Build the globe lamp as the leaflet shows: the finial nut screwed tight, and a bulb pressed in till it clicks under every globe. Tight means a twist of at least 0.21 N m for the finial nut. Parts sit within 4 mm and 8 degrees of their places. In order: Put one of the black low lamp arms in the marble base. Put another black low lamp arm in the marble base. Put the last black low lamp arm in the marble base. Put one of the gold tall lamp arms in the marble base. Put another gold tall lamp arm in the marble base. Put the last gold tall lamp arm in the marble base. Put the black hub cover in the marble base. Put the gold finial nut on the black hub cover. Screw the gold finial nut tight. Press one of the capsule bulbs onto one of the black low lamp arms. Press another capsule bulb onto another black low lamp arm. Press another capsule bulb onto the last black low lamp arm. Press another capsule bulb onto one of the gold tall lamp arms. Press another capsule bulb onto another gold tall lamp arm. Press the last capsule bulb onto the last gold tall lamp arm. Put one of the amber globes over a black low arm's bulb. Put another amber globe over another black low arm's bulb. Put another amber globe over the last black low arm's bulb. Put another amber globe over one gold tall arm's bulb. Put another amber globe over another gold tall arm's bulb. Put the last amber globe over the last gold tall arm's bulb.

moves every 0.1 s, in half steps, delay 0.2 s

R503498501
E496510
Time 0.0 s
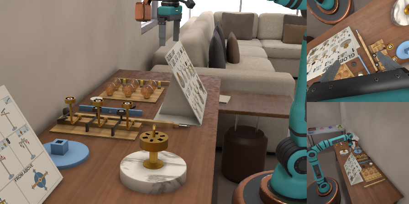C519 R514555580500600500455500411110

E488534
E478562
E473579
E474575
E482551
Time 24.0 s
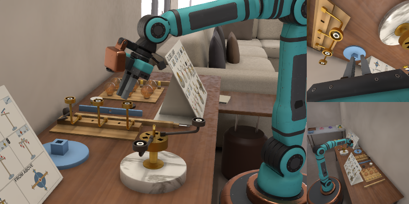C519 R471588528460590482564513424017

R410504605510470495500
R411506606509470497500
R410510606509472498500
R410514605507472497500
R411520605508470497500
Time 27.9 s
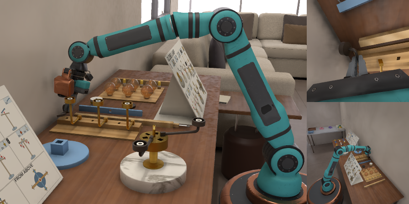C519 R417620583477595479594517472007

R555380469495546479500
R572390459496560474500
R588404447496572469500
R601420442497584464500
R608434438501592462500
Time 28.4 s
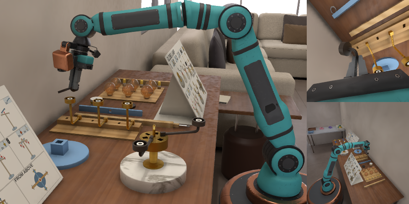C519 R428595577484597483583504444007

R614448433503598460500
R619462430509602462500
R621470429514606462500
R624480427517608464500
R625486427520608465500
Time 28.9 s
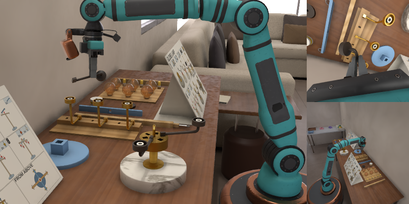C519 R448584565500599489533490406007

R625494427526606466500
R624500428532606469500
R624510428535604472500
R623520429538604474500
R620534430541600475500
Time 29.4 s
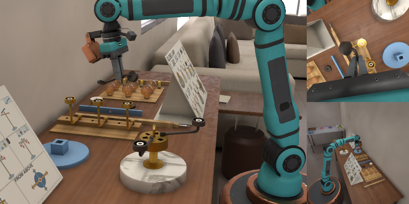C519 R477582548521598499448511415007

R613548432542594477500
R605566438543586479500
R595582443541576483500
R580598454534562487500
R565612462529550489500
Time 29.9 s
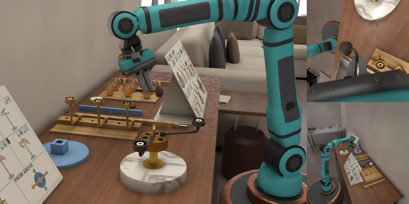C519 R500591533539592507411539476007

R548622474523538492500
R534624480516526494500
R521606488510516497500
R513582494
R508548499
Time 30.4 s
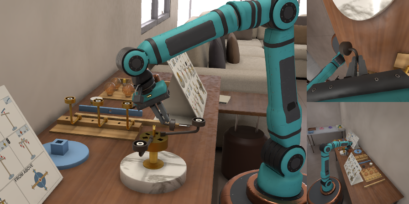C519 R512616526548587510413547513007

hold
hold
hold
hold
R502510500497500494500
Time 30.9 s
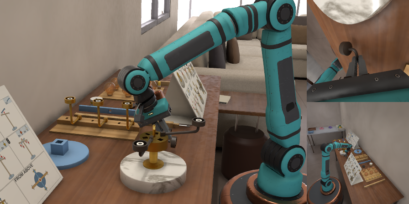C519 R513625526548587510413547515007

R502524500496498490500
R502528502496498490500
R502524502
R502514502
R502510502500500500511
R502506500
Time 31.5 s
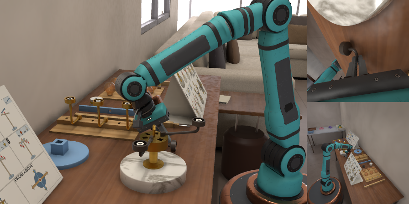C519 R513629526552585509415551514007

hold
hold
hold
hold
R494480501
R488462500499502506500
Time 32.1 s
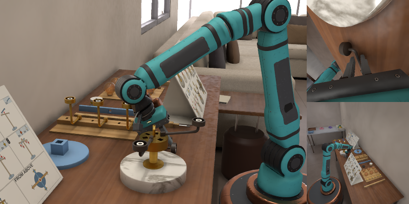C519 R513631526553585509415551514018

R493448507499504533500
R507444517498508561500
R518452523497510584500
R521464527495512594500
R516488522494512584500
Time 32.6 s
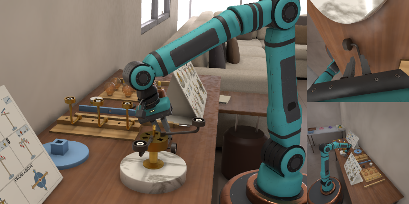C519 R512622528528596507405526517018

R512508518493508569500
R508516511495504544500
R505512505
hold
hold
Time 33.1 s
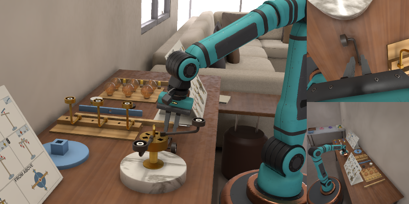C519 R515622531484599503404484522018

hold
R500514502500502502500
R499530504502504502500
R497542503502504501500
R497542503
R497534503
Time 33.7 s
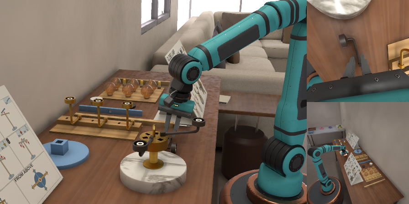C519 R514626532483598504404482523018

R499526502
R500514502
R500506502
hold
R502498501500500502482
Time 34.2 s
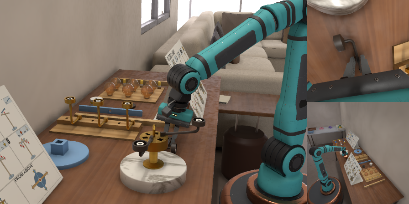C519 R513632532482598505405482524018

hold
hold
hold
hold
hold
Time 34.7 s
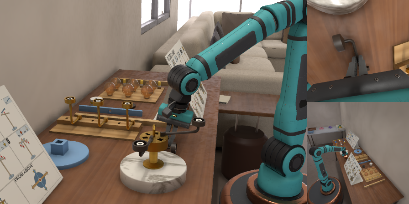C519 R513633532482598505405481524007

R502478500
R500456498498504500500
R492432483483520506500
R481418468466540513500
R470414453447560517500
R464416445436570518500
R462420443429572514500
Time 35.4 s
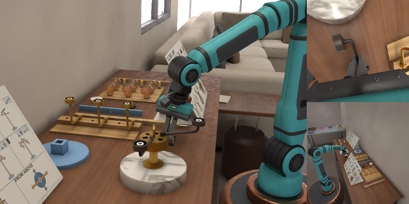C519 R511622528477597496410481539007

R462422441424570508500
R463424442423566503500
R464426445421564498500
R465428446421560496500
R467432447421554491500
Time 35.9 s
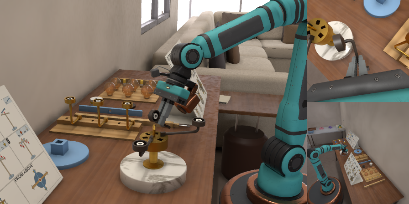C519 R503606516461585464444509582007

R467434450421548488500
R468438452419544485500
R469444455419540482500
R471448456423534479500
R471456456423530478500
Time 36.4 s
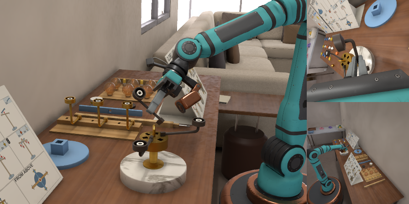C519 R496592504448560439480561577007

R472464459425526477500
R474482461426520477500
R476498464430516477500
R481520474446512483500
R489534484464508489500
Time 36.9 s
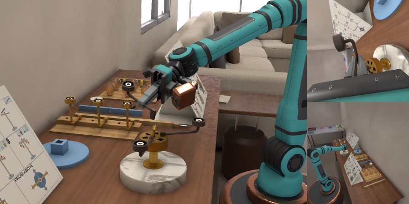C519 R490585496443535426504592539007

R497530495
hold
hold
hold
hold
